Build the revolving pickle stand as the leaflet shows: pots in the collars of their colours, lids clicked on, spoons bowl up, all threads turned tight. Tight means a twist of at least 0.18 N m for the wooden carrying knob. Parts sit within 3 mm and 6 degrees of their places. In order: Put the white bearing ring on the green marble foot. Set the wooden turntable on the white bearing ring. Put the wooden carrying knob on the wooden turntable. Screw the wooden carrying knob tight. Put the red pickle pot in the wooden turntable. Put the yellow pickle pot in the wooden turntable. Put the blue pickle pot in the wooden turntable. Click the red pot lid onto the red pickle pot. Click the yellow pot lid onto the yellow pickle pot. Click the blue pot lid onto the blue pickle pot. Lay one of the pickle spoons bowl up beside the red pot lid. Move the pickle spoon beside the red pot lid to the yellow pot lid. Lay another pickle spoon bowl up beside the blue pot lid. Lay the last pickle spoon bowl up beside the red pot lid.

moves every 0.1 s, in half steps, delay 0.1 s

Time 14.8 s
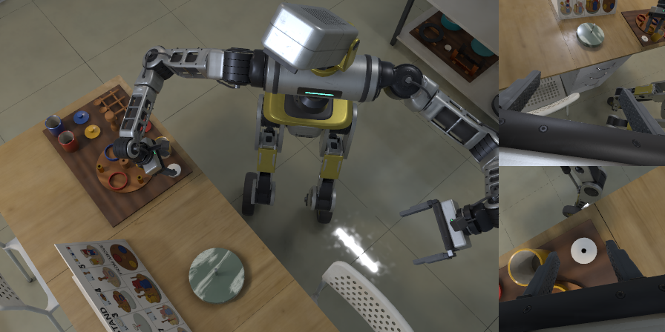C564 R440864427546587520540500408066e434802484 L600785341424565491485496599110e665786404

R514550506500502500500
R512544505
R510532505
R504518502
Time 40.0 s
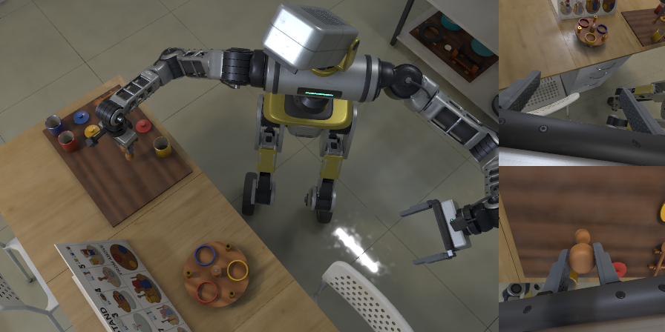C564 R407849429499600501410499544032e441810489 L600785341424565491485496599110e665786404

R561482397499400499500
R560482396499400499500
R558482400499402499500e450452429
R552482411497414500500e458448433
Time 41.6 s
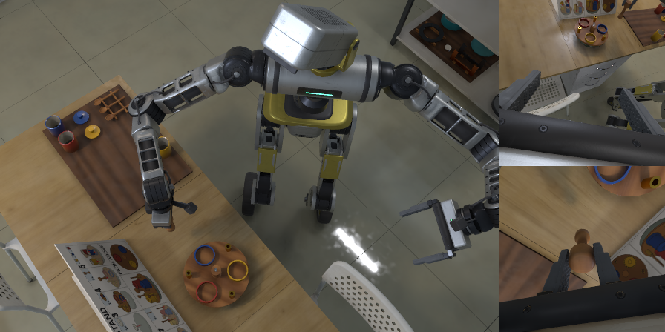C564 R448838365500600500520500402032e433801430 L600785341424565491485496599110e665786404

R573484405500410500500
R577486409497426500500
R580488415497444500500
R580492434497466500500e549472429
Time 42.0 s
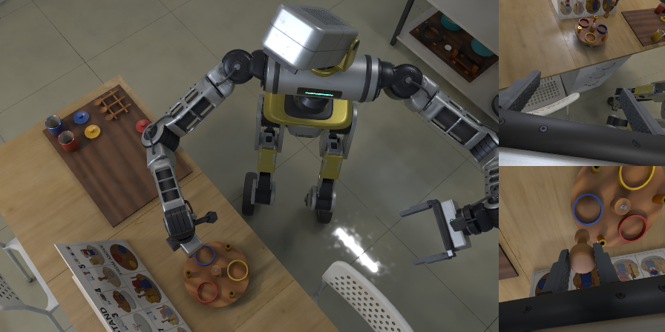C564 R464835345500600500572500431032e446799409 L600785341424565491485496599110e665786404

R575496455499484501500e538474450
R553500482499494499500e523488474
R534504502499498499500e506498495
R515504508e497500503
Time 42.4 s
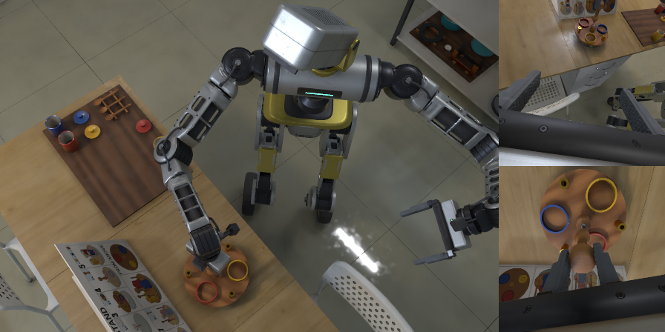C564 R478835337500600499580500441032e452796403 L600785341424564491485496599110e665786404

hold
R501500501
hold
hold
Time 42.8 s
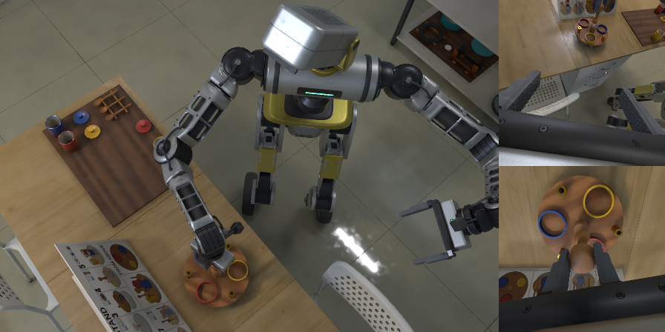C564 R480835338500600499580499440032e451796403 L600785341424564491485496599110e665786404

R498504504501500499500
R498508504
R498510504
R499510501
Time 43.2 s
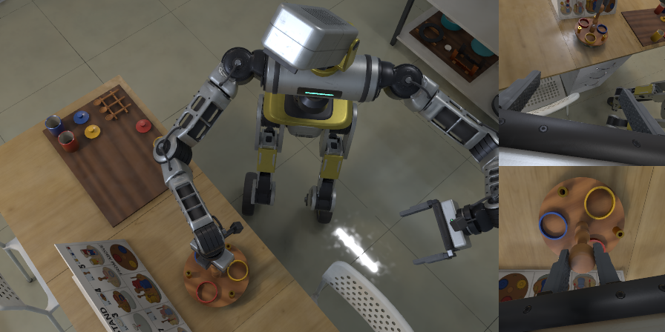C564 R479837339501600500580499441032e451796403 L600785341424564491485496599110e665786404

R500510500
R500510500
R500512500
R500512500
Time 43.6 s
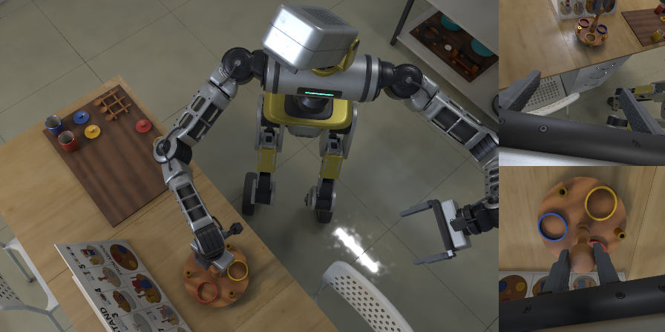C564 R479839339501600500580499440032e451797404 L600785341424564491485496599110e665786404

R500512500
R499512501
R499500501
hold
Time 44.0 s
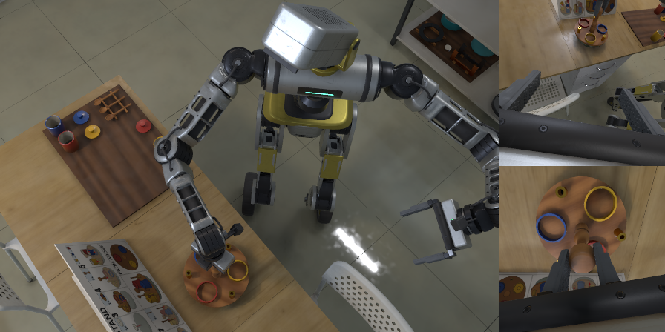C564 R480840338501600499580499441032e451797404 L600785341424564491485496599110e665786404

hold
hold
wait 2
R499500501500550500500
R499500501500598500500
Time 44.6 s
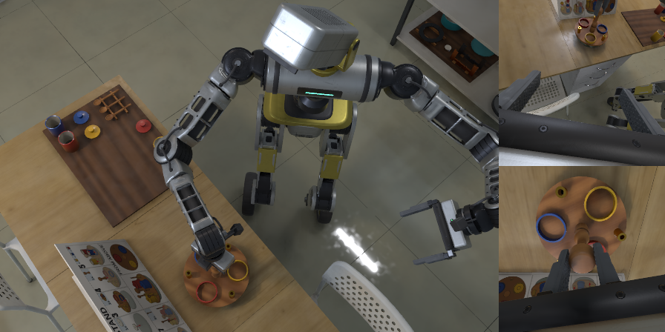C564 R480840338501600499578499437032e451798404 L600785341424564491485496599110e665786404

R499500501501616499500
R497500503501616499500
R497500503500618500500
R497500503501618501500e503504500
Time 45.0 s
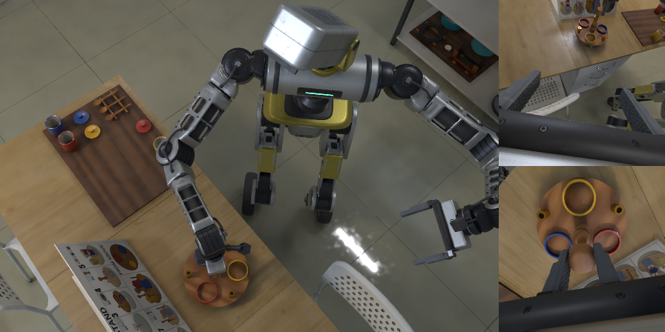C564 R480840338501600499504499400032e453801404 L600785341424564491485496599110e665786404

R496500504503618500500e497494500
R497500505503618500500
R497500505503618500500e497496500
R497500505503618500500
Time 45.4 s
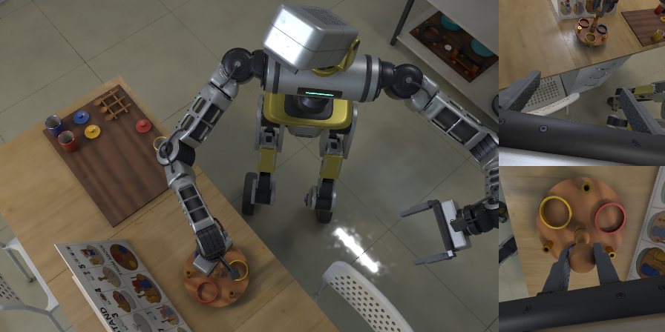C564 R480840338500600499426499433032e453800404 L600785341424564491485496599110e665786404

R497500505503618500500e500500500
R498500507501618499500e499500501
R498500507501616499500
R500500506501616499500e500500500
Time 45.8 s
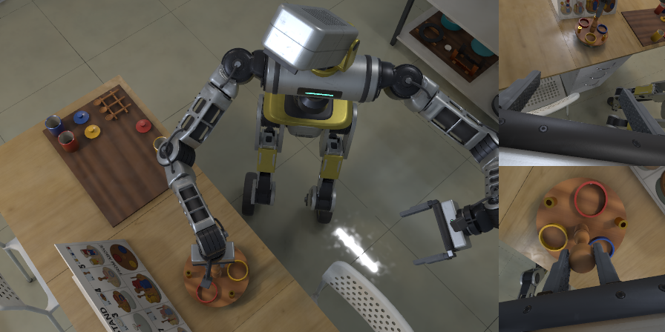C564 R479840338499600499401499513032e453800404 L600785341424564491485496599110e665786404

R500500506503618497500
R500500506503618497500e497496500
R503500506501618499500
R503500506501618499500e499500501
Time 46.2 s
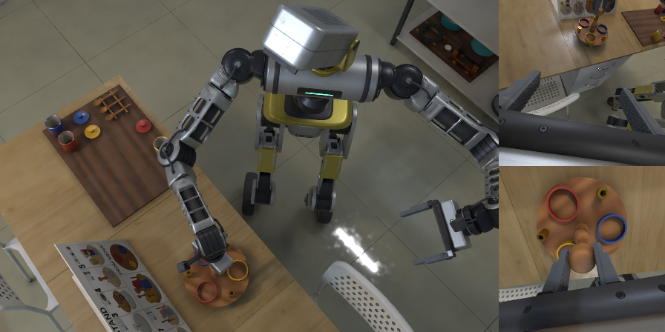C564 R479840338499600500446499584032e453800404 L600785341424564491485496599110e665786404

R503500506501616499500e497498503
R503500503500616500500
R503500503500618500500
R503500503499610499500
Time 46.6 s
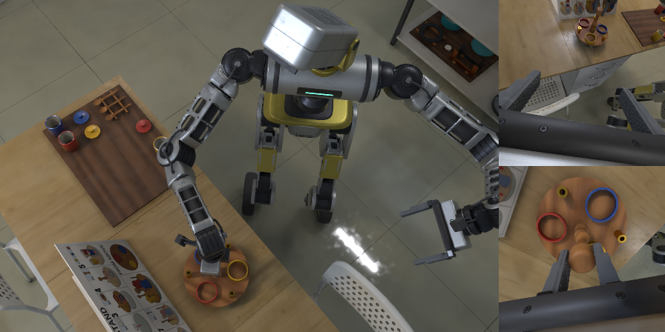C564 R479840338499600501530499595032e454801403 L600785341424564491485496599110e665786404

R503500503499568499500
R503500503500526500500
hold
hold
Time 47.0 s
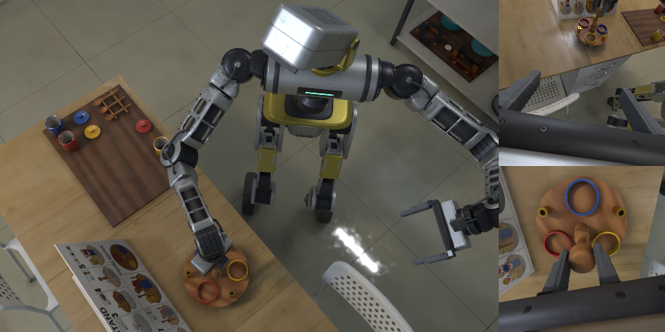C564 R479840338500600500566499575032e455802404 L600785341424564491485496599110e665786404

R500500500
hold
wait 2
R500500500500500500512
hold
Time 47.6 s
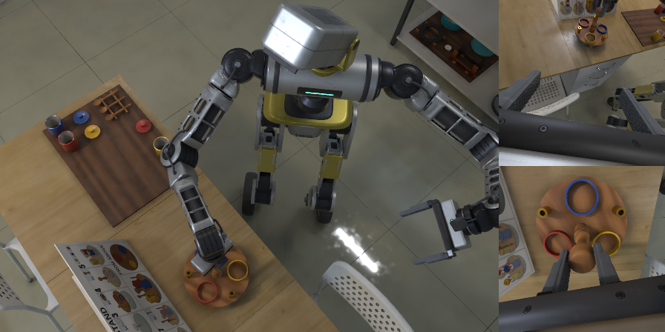C564 R479840338500600500566499575044e455802404 L600785341424564491485496599110e665786404

R500500500500496500500
R501500501500462500500
R501500501500420500500
R500500500500396500500
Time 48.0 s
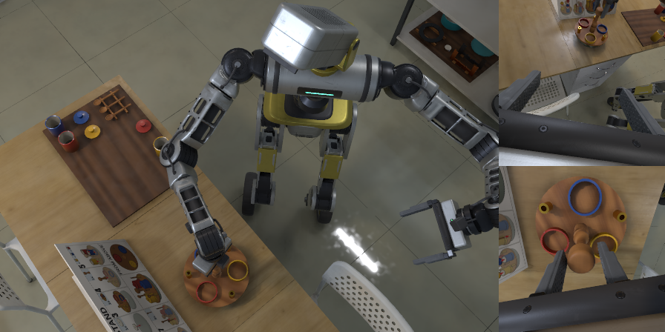C564 R479840339500600501541499591044e454801404 L600785341424564491485496599110e665786404

R500500500500392500500
R500498500500392500500
R500500500499390501500
R500500500500390500500
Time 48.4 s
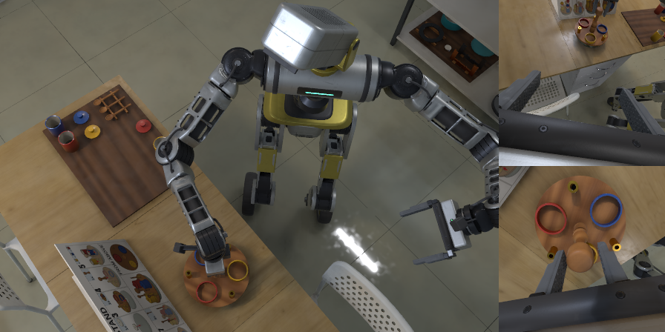C564 R479840339499600500462499592044e452797404 L600785341424564491485496599110e665786404

R500500500500392500500
R500498500499392499500
R500500500500390500500
R500500500500390500500
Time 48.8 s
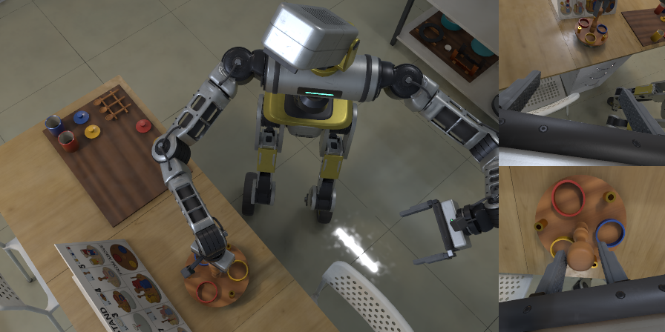C564 R479840339499600500403499525044e450794403 L600785341424564491485496599110e665786404

R500500500500392500500
R500500500500392500500
R500500500500390500500
R500500500500390500500
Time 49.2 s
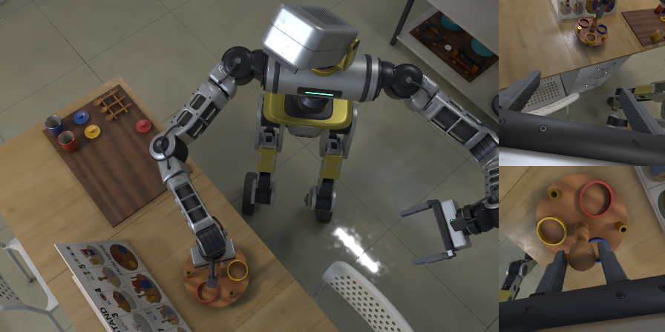C564 R479840339499600500410499456044e449792403 L600785341424564491485496599110e665786404

R500500500500392500500
R500500500499392499500
R500500500500390500500
R500500500500390500500
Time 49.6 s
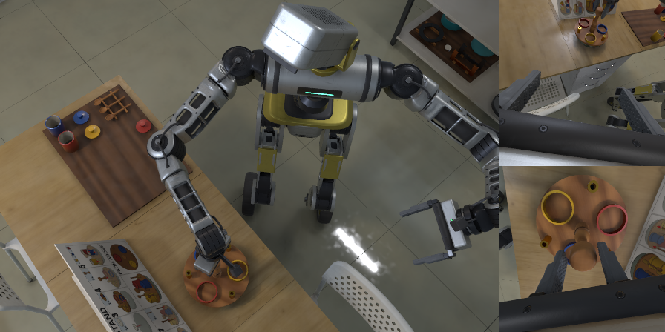C564 R479840339500600499482499402044e447789403 L600785341424564491485496599110e665786404

R500500500500390500500
R500500500500392500500
R500500500500392500500
R500498500500390500500
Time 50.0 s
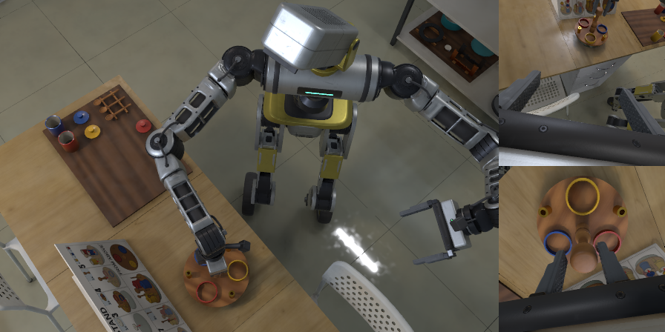C564 R479840339500600499559499419044e447787403 L600785341424564491485496599110e665786404

R500500500500390500500
R500500500500392500500
R500500500500394500500
R500500500500428500500
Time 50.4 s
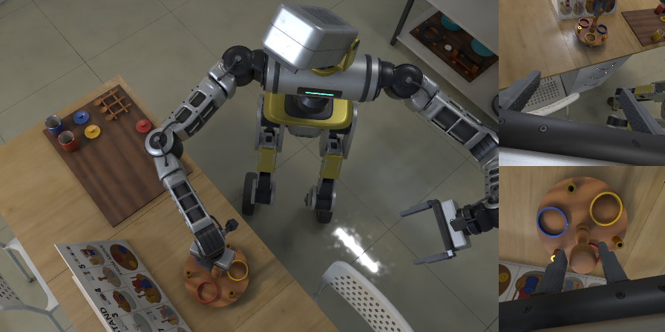C564 R479840339501600500597499477044e447786403 L600785341424564491485496599110e665786404

R500500500500470500500
hold
hold
R500500500500502500460
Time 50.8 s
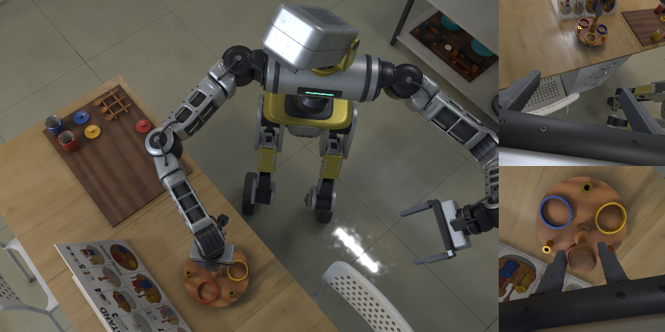C564 R479840339501600500600499491044e447785403 L600785341424564491485496599110e665786404

R500500500500502500460
R500500500500500500461
hold
R500500500500504500500
R500500500500540500500
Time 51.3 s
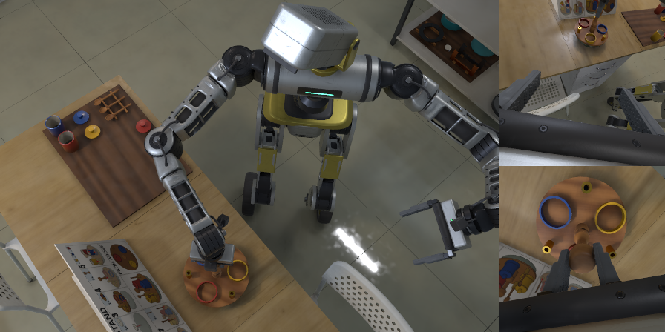C564 R480840339501600500599499489032e447785403 L600785341424564491485496599110e665786404

R500500500500586500500e503512500
R500500500500610500500
R497500500500616500500
R497500500500618500500
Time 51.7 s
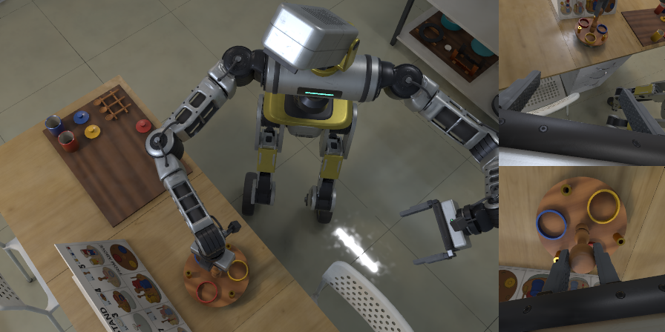C564 R480840339501600499574499433032e447788403 L600785341424564491485496599110e665786404

R497500500500618500500
R496500501501618499500
R497500503501618499500
R496500504501616501500
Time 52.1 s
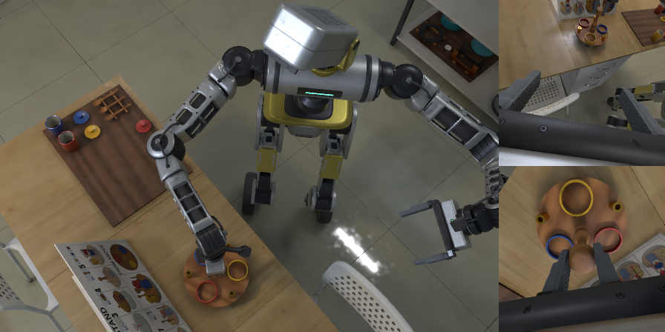C564 R480840338501600499495499400032e448789403 L600785341424564491485496599110e665786404

R496500504501616501500
R496500504503618500500
R497500505503618500500
R497500505503618500500
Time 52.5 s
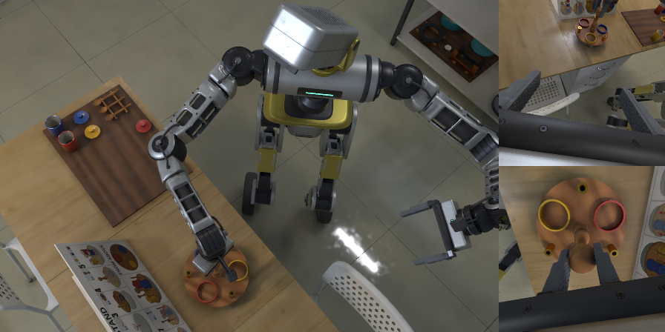C564 R480840338500600499420499440032e449791403 L600785341424564491485496599110e665786404

R498500507503618500500e507518502
R498500507501618499500
R498500507501616499500
R501502507503616497500
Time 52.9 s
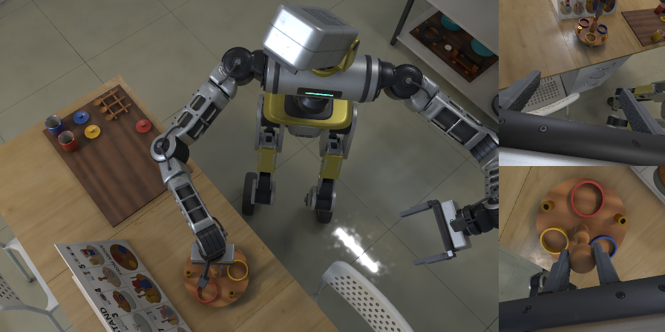C564 R479840338499600499403499523032e450795404 L600785341424564491485496599110e665786404

R501502507503616497500
R503502506503616497500
R503502506501618499500
R503502506501618499500
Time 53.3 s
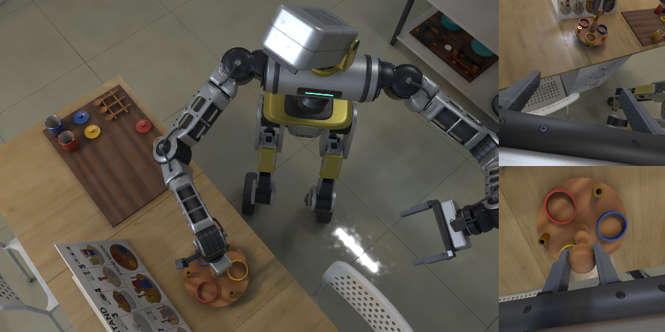C564 R479840338499600500455499590032e452797403 L600785341424564491485496599110e665786404

R504500504500616497500
R504500504499616499500
R504500504499614499500e514524504
R503500503500578500500
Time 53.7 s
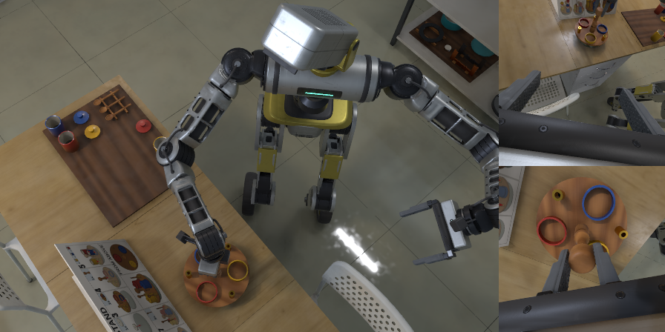C564 R479840338500600501540499591032e454801404 L600785341424565491485496599110e665786404

R503500503500530500500
hold
hold
R500500500500500500500
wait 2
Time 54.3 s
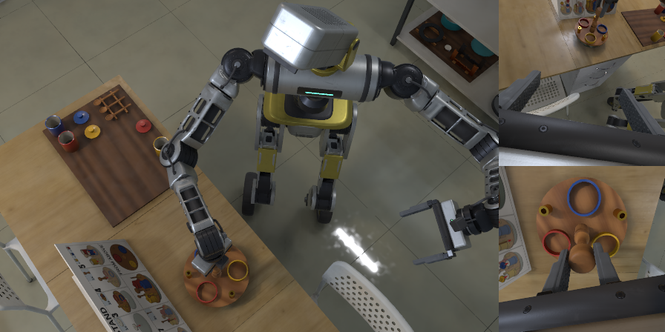C564 R479840339500600501562499579032e455802404 L600785341424564491485496599110e665786404

hold
R500500500500500500512
hold
hold
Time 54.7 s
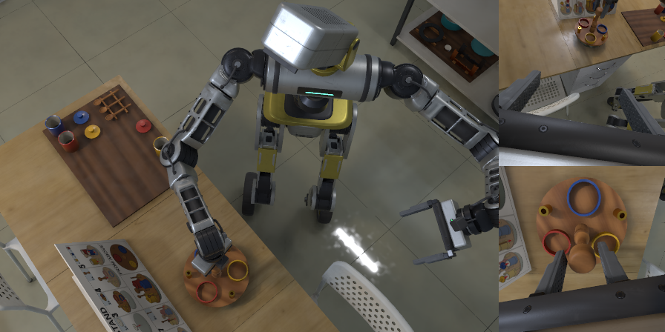C564 R479840339500600501562499579044e455802404 L600785341424564491485496599110e665786404

hold
R500500500500488500500
R501500501500446500500
R501500501500404500500
R501500501500386500500
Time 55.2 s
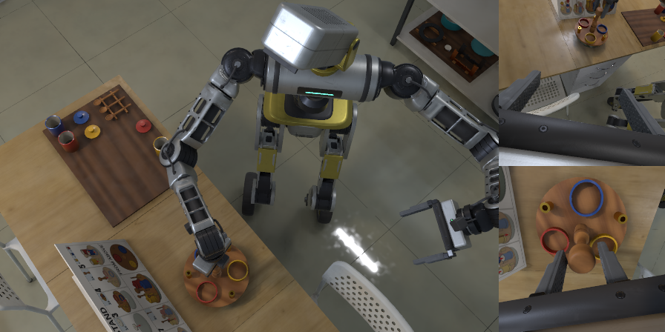C564 R479840339500600501528499596044e453800404 L600785341424564491485496599110e665786404

R501500499499384499500
R500500500500382500500
R500500500500382500500
R500500500500384500500
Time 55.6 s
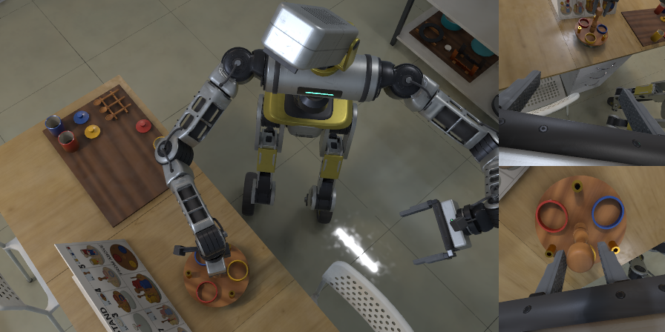C564 R479840339499600501453499588044e451796404 L600785341424564491485496599110e665786404

R500500500500384500500
R500498500500384500500
R500500500499384499500
R500500500499382499500
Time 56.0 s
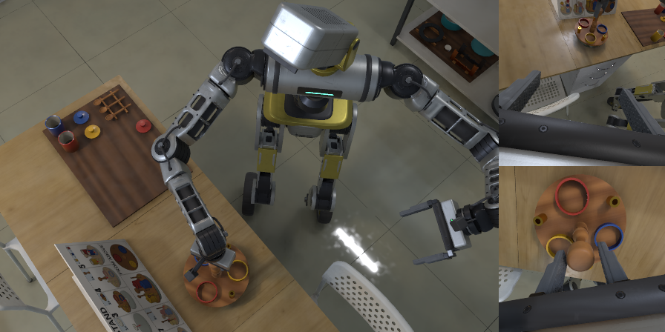C564 R479840339499600500401499510044e449793404 L600785341424564491485496599110e665786404

R500500500500382500500
R500498500500384500500
R500500500500384500500
R500500500500384500500
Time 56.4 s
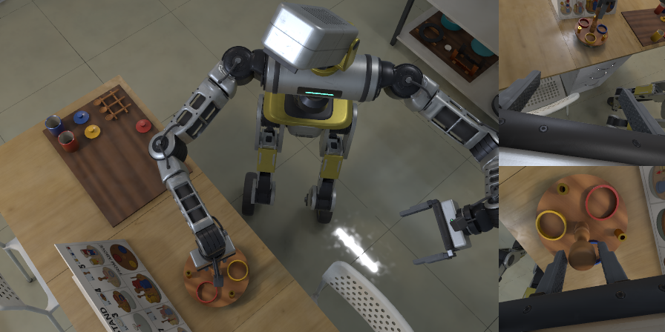C564 R479840339500600500429500430044e448791404 L600785341424564491485496599110e665786404

R501500499500384500500
R500500500500384500500
R500500500500382500500
R500500500500382500500
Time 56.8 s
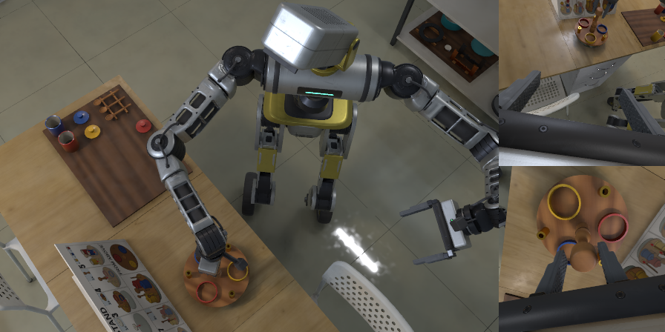C564 R479840339500600499497499400044e447788403 L600785341424564491485496599110e665786404

R500500500500384500500
R499500499500384500500
R500500500500384500500
R500500500500384500500
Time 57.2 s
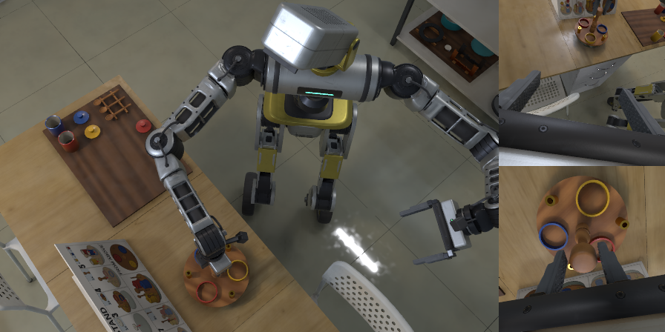C564 R479840339500600500575500434044e447786403 L600785341424564491485496599110e665786404

R500500500500394500500
R500500500500436500500
R500500500500478500500
hold
